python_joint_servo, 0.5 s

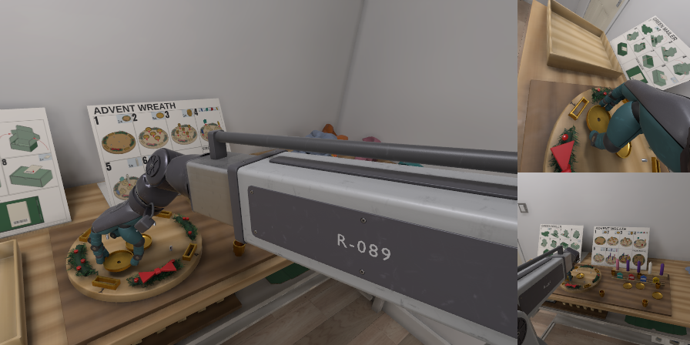R joints -15 77 79 29 -49 -51, 635 235 64, 1 0 -100, 61 79 1, 49, tips 15 15 122, 24 80 123, 7 80 123, -8 29 64, -17 31 56. Torso joints 693. Base. Camera 126 280 493, 73 -53 -43, -54 -84 10
arm.servo_j([-0.255, 1.337, 0.079, 0.503, -0.855, -0.897])
arm.gripper.move(0.049)
arm.move_thumb(0.015, 0.015, 0.122)
arm.move_index(0.024, 0.080, 0.123)
arm.move_middle(0.007, 0.080, 0.123)
arm.move_ring(-0.008, 0.029, 0.064)
arm.move_little(-0.017, 0.031, 0.056)
torso.move(0.693)
base.move(0.000, 0.000, 0.000)

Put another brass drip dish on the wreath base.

arm.servo_j([-0.255, 1.318, 0.082, 0.511, -0.838, -0.910])
arm.gripper.move(0.034)
arm.move_thumb(0.017, 0.028, 0.120)
arm.move_index(0.023, 0.076, 0.122)
arm.move_middle(0.007, 0.070, 0.121)
arm.move_ring(-0.008, 0.029, 0.063)
arm.move_little(-0.016, 0.031, 0.057)
